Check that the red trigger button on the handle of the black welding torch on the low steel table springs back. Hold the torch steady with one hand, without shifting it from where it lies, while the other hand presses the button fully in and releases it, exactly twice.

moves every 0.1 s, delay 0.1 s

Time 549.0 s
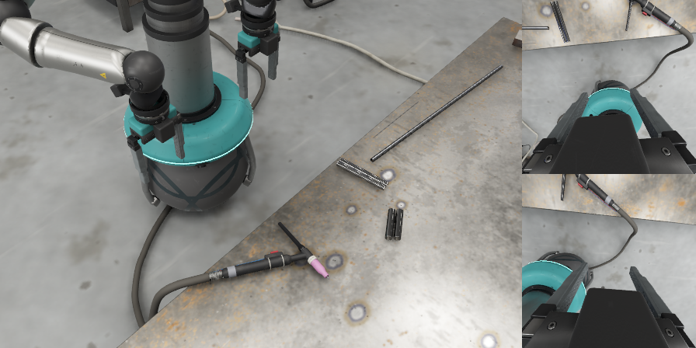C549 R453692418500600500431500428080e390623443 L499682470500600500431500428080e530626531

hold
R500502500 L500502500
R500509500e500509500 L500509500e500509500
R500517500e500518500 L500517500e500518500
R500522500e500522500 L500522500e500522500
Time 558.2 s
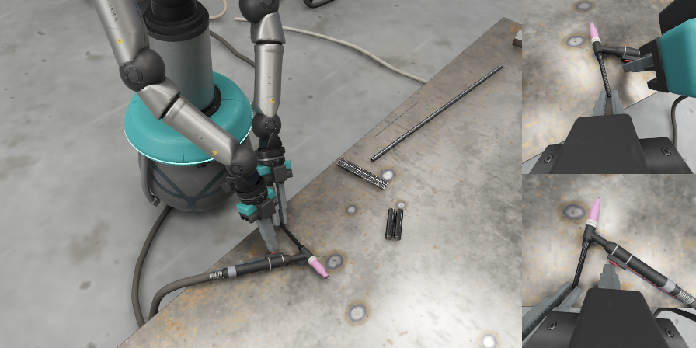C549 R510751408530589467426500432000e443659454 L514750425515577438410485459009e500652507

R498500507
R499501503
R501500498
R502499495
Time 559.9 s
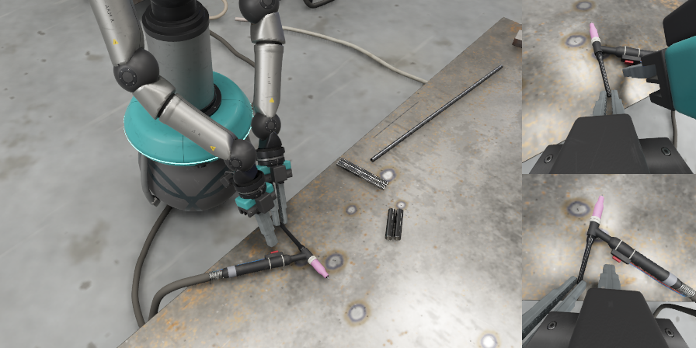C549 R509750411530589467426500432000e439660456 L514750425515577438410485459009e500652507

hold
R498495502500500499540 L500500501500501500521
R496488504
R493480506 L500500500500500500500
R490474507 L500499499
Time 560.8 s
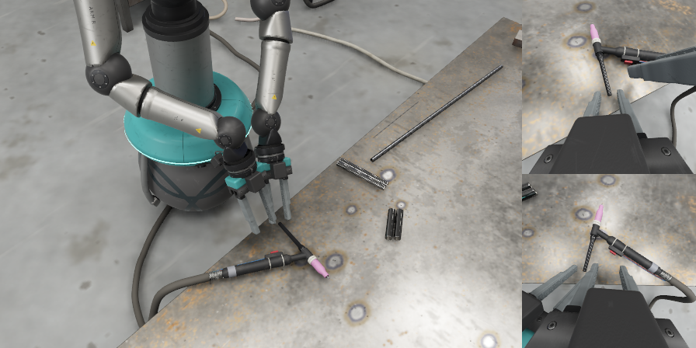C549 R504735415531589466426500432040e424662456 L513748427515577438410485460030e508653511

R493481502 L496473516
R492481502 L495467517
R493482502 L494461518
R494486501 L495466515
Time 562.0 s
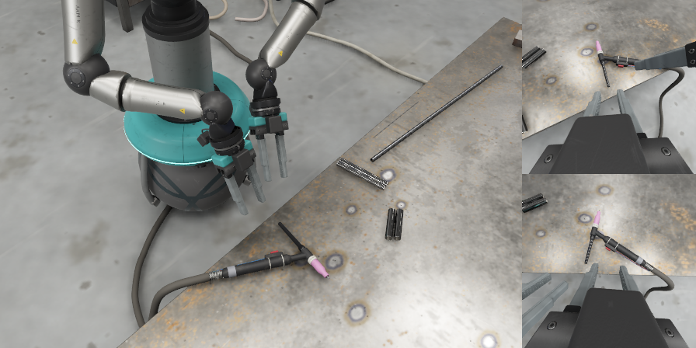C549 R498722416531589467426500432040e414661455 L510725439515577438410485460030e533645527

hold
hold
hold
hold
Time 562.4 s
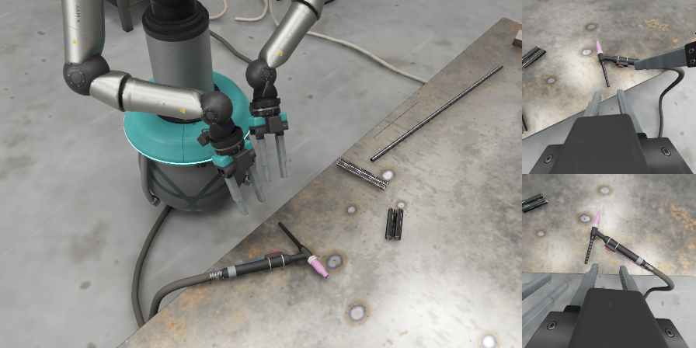C549 R498722416531589467426500432040e414661455 L510725439515577438410485460030e533645527

done
